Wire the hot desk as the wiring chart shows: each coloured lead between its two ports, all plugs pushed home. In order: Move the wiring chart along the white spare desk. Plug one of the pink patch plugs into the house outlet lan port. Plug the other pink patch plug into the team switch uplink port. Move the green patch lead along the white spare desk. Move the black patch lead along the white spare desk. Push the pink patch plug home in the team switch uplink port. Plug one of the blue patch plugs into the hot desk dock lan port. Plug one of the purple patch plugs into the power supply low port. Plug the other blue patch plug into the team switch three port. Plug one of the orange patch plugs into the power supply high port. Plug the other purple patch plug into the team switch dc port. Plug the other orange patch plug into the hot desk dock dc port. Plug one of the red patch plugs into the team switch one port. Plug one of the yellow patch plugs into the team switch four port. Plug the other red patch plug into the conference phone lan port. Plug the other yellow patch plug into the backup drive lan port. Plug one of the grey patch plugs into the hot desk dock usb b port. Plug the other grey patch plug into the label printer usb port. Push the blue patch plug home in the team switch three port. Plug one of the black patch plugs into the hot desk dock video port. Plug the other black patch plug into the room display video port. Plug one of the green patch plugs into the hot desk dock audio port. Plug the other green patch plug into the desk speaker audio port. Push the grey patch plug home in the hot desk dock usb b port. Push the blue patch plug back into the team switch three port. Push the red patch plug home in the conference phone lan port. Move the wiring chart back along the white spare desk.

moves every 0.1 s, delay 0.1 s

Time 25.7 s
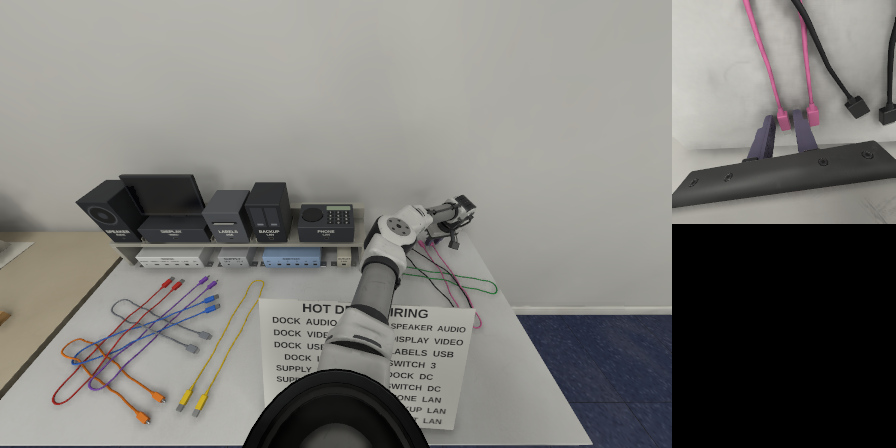C543 R596668400494597524403500478026e530589332 E500543

R500502500
R500502500
hold
hold
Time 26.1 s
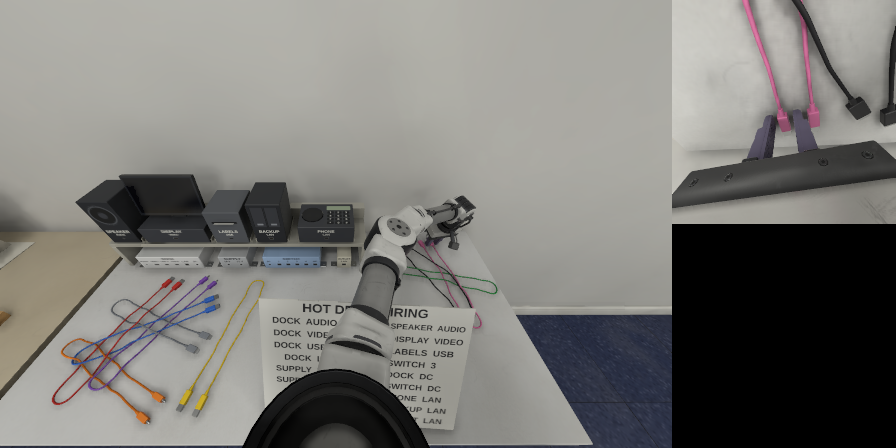C543 R596669400494597524403500478026e530589332 E500543

R500501500
R500502500
R500502500
hold
hold
hold
R500501500500500500474
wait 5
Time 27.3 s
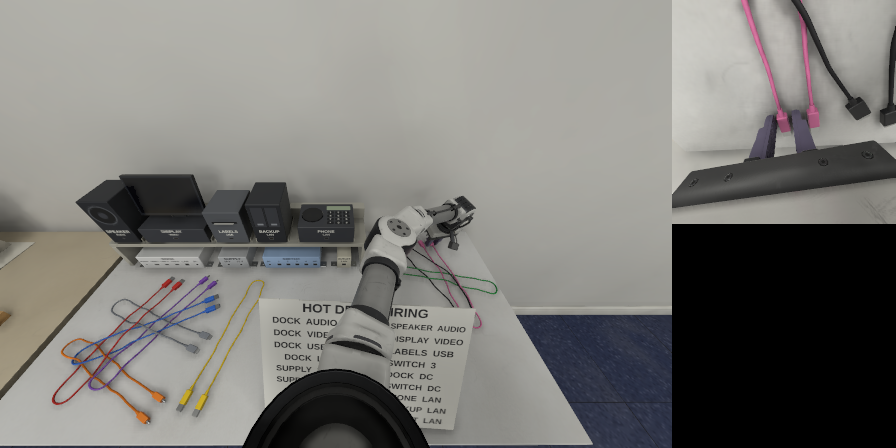C543 R595669400494597524403500478013e530589332 E500543

hold
hold
hold
R498490498
R495477496500501500500e483481506
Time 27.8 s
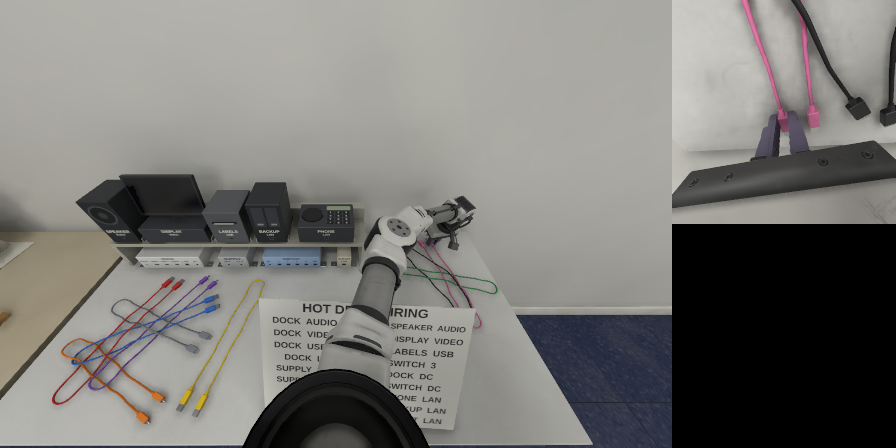C543 R595669400494597524403500478013e530589332 E500543

R487464492500502500500e471472510
R478458487500502500500
R468460482499503500500e450467509
R461467477499504500500e445467505
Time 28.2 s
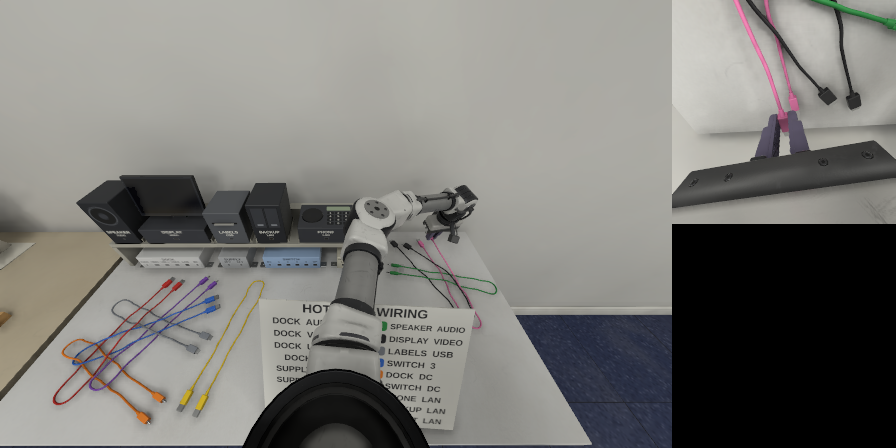C543 R589654396495597525402500480013e518580335 E500543

R455479474499504500500
R452489472499503500500
R450497471499503501500e444485493
R449499471499504501500e445485489
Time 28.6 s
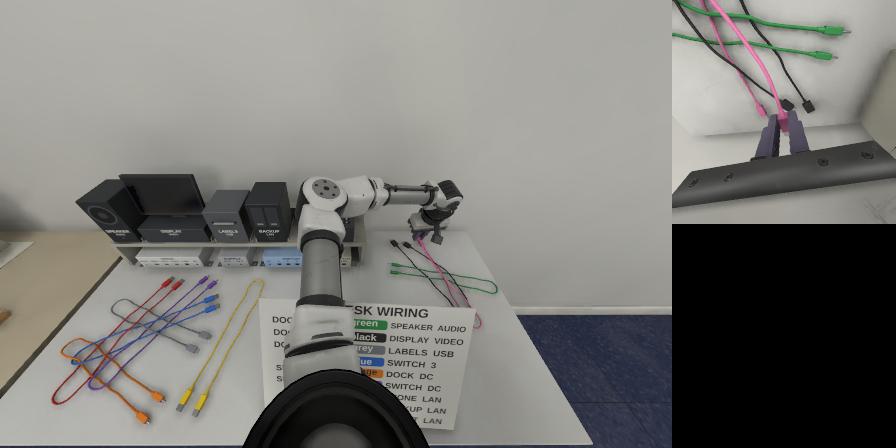C543 R570645385497597525401501486013e494568336 E500543

R449501470499504501500e447488486
R449501471499504500500e447489482
R449501471499504500500e450489479
R448500472500504501500e450489475
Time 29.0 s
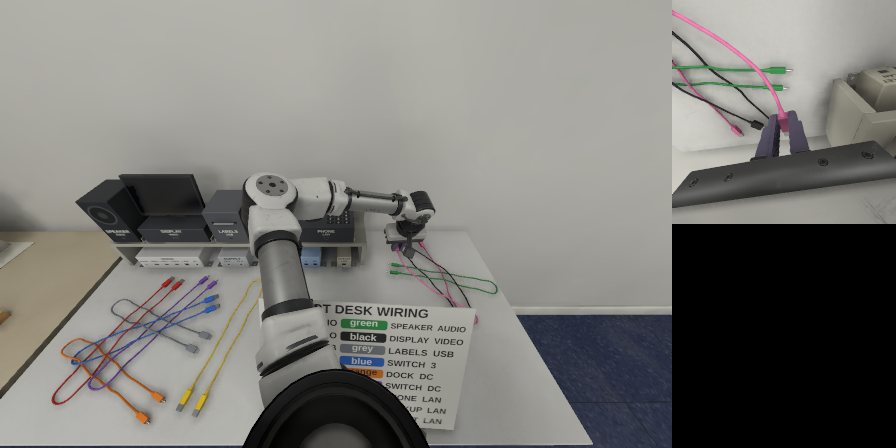C543 R549645372498597524400500492013e471562330 E500543

R448502474500503501500e451491472
R449505477499503500500e455492470
R456512483499503500500
R464519489500503501500
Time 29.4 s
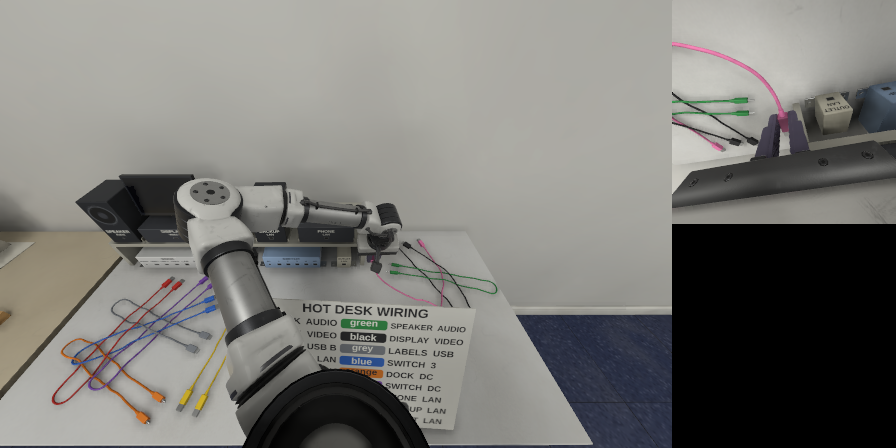C543 R528647362499597524400500497013e451558318 E500543

R476520496500502501500
R485517500
R493509501500501500500
hold
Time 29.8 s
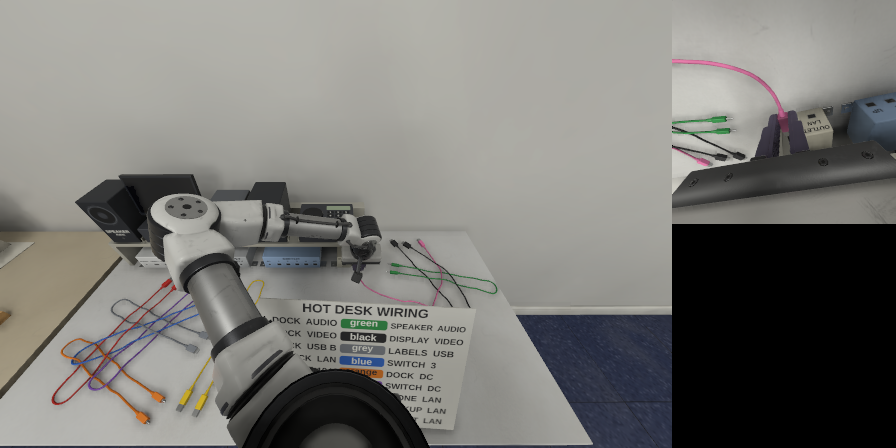C543 R519654360499597524400500499013e443561312 E500543

R500500500
hold
R499501500
R490504500
R480508501e488500489
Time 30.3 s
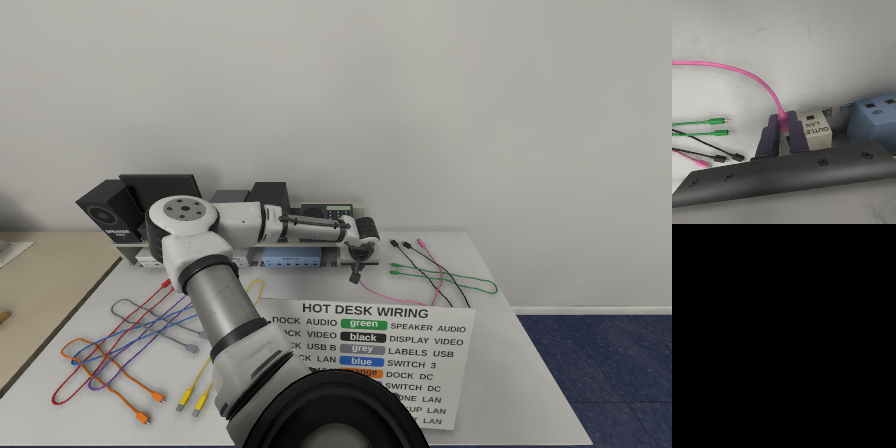C543 R517655360500597524400500500013e441562311 E500543

R475514502e488504489
R477518503e491506492
R486519503e495510497
R495516503
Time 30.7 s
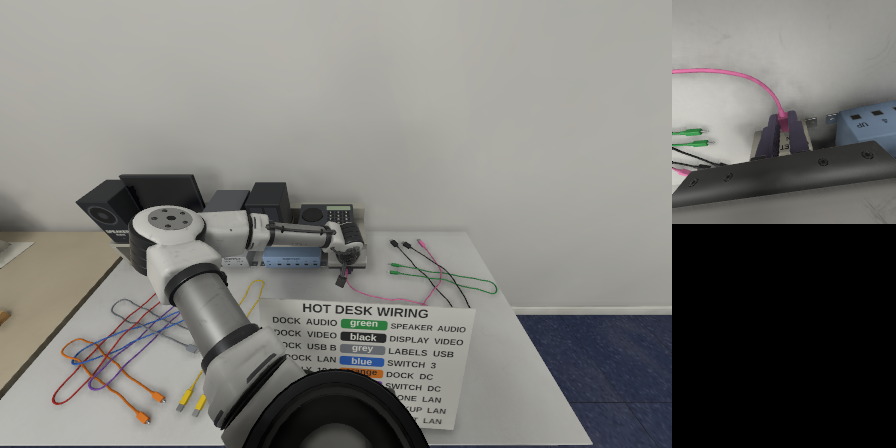C543 R509661361500597524400500500013e437564308 E500543

R499509502
hold
R500500500
hold
hold
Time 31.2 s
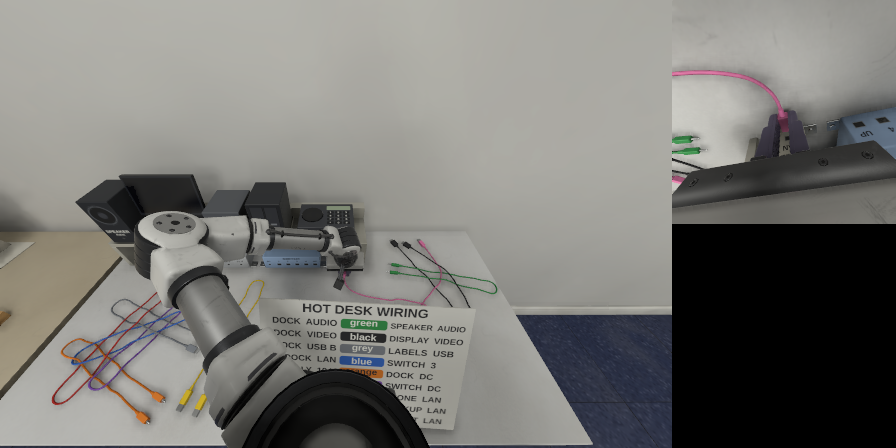C543 R508664361500597524400500500013e437567308 E500543

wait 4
R501500503
R501500506499500500500
R501500506
R500499505
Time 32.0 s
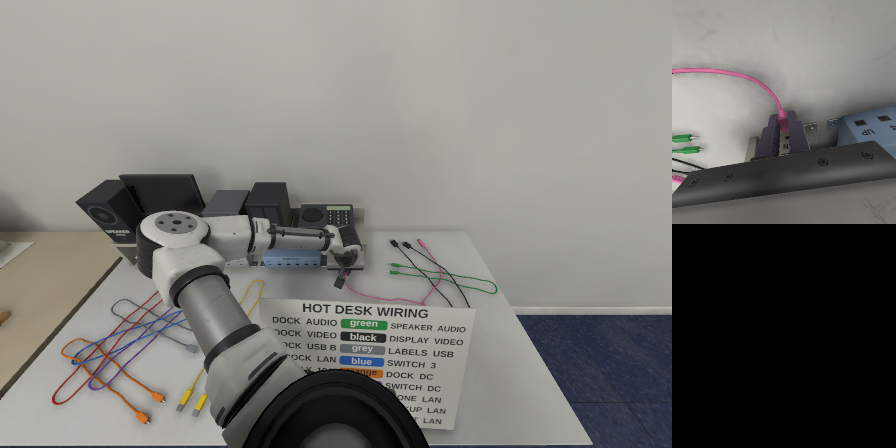C543 R508664363500597523400500500013e438567309 E500543

R500499505
R500500506
R500500505501500500500
hold
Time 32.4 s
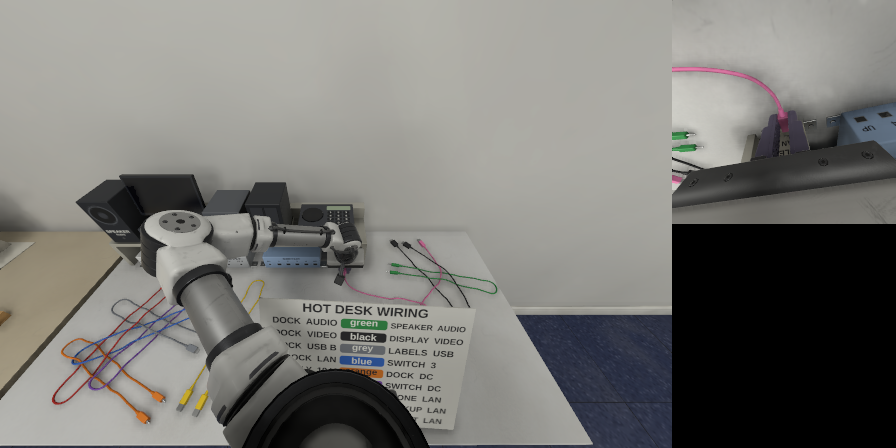C543 R508664364499597523400500499013e438567310 E500543

hold
R500500503
R500500505
R500500508
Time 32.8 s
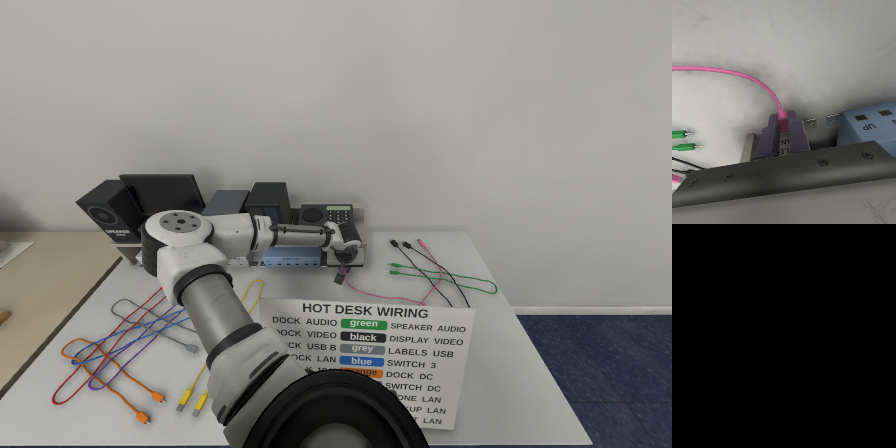C543 R508664365499597523400500499013e438567310 E500543

R500500511
R500500512
R500500510
R500500509
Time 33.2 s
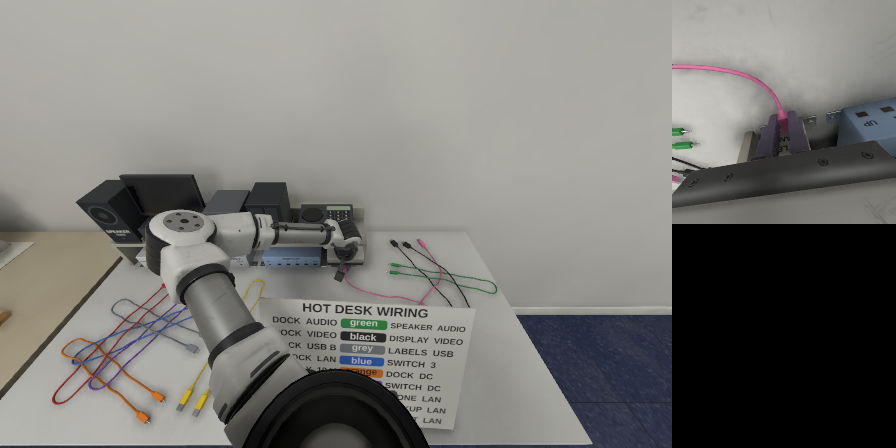C543 R508664367499598522400499499013e439568311 E500543

R500500508
R500500505
R500500502
R500500500
R500500499
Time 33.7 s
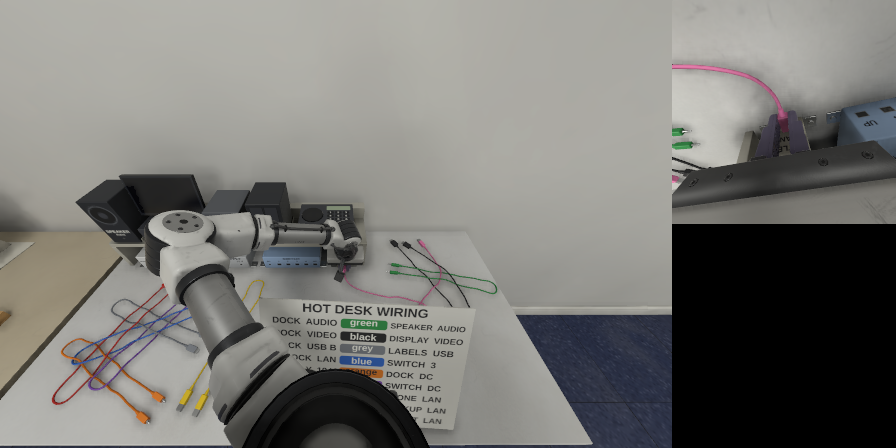C543 R508664366499597523400499499013e439568310 E500543

Re501496500
hold
hold
hold
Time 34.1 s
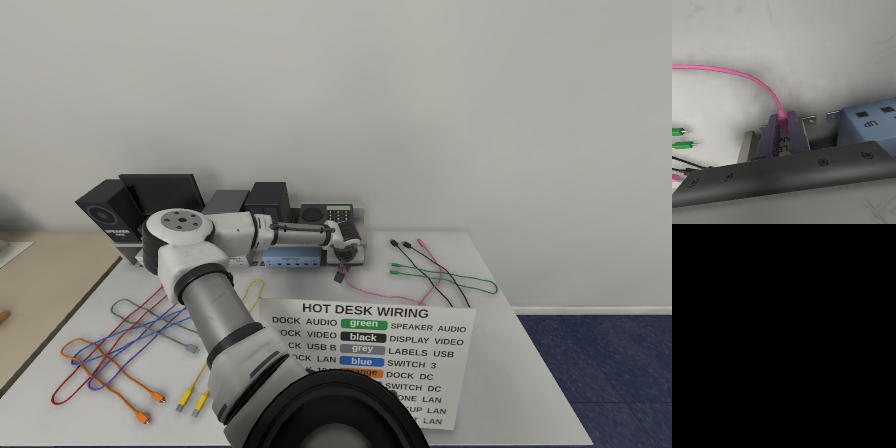C543 R508664366500597524400500499013e439567310 E500543

R500500499500500500512
R500500500
hold
hold
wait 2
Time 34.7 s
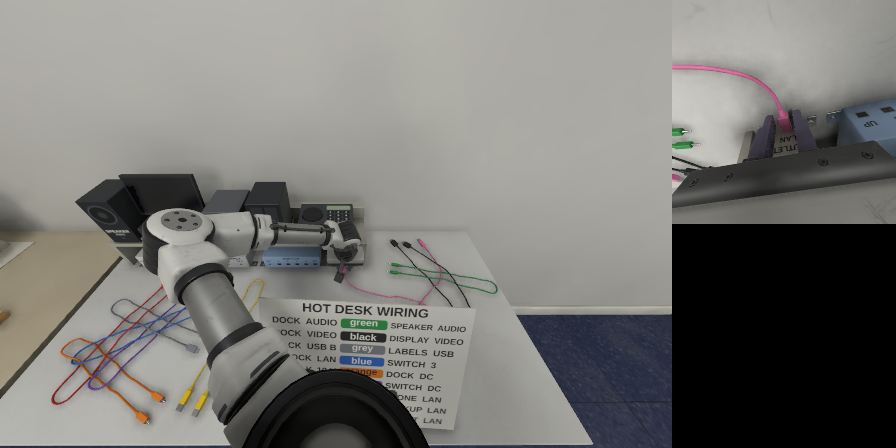C543 R508664366500597524400500499025e439567310 E500543

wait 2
R501487498
R503473495
R513460490500499500500e502475496
R527457486500498500500e511473503
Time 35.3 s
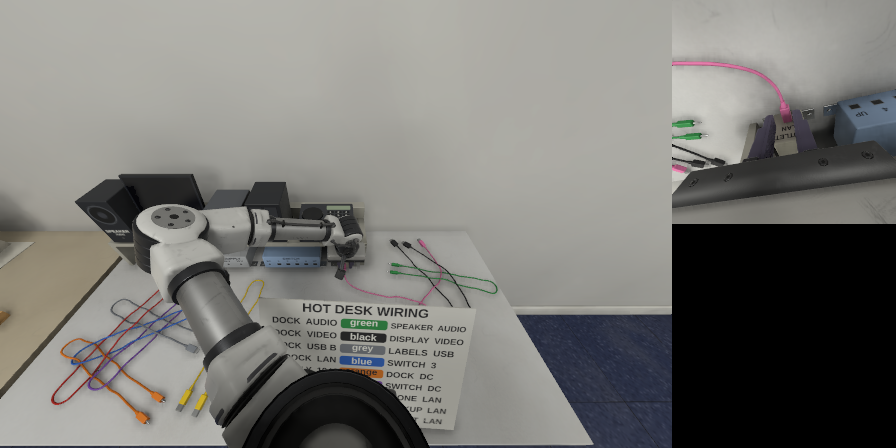C543 R509657365500597524400500499025e438564309 E500543

R543469484499497500500e523482516
R555485483499496500500e534493527
R561495486499495500500e542501533
R562498492500495500500e549506534
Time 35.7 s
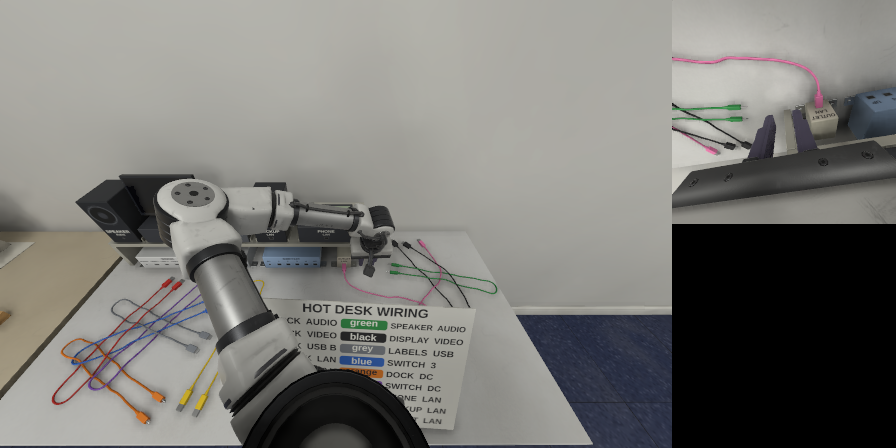C543 R528645358498597524400500494025e447556314 E500543

R559500509500496500500e550507531
R554500526500496500500e551509527
R548500538500496500500e550514523
R545500544500496499500e549515519
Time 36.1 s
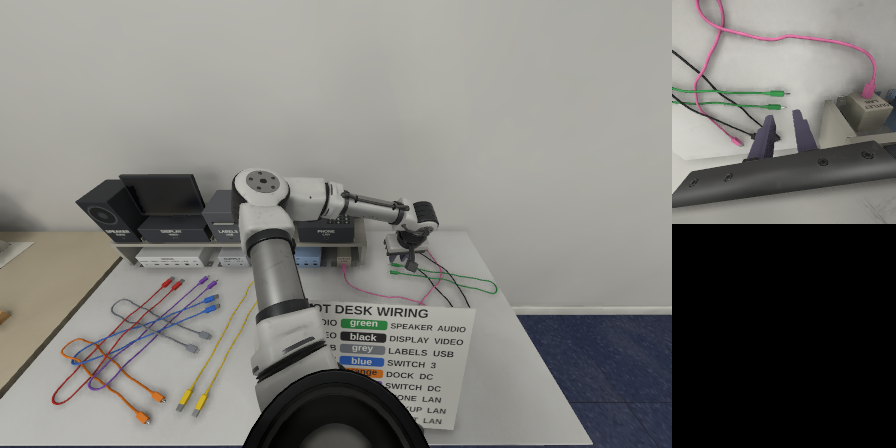C543 R554645367496597523401499487025e473561330 E500543

R543500548500496499500e549515515
R542500549501496500500e552516512
R541502548501496500500e555517509
R540506547501496500500e557520505
